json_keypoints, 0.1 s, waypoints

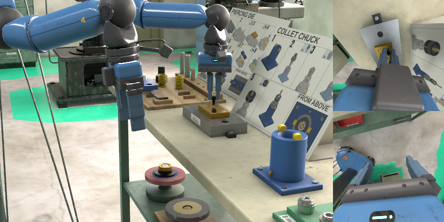R 574 -283 139, 13 -1 -99, 64 -76 9, 94. L 592 224 66, -1 0 -100, 95 31 -1, 11. Base. Camera 1061 -1270 489, -37 88 -29, 92 38 0
{"right": {"points": [558.9, -282.3, 258.4, 537.4, -239.8, 134.3, 610.6, -326.7, 144.3]}, "left": {"points": [592.3, 224.2, 185.7, 606.5, 228.4, 65.6, 576.6, 218.8, 65.8]}, "base": [0.0, 0.0, 0.000]}

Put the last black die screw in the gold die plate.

{"right": {"points": [558.9, -282.5, 258.2, 537.4, -240.0, 134.1, 610.6, -326.9, 144.1]}, "left": {"points": [592.4, 224.2, 181.0, 601.2, 226.7, 60.9, 582.2, 220.5, 61.1]}, "base": [0.2, -0.4, 0.000]}
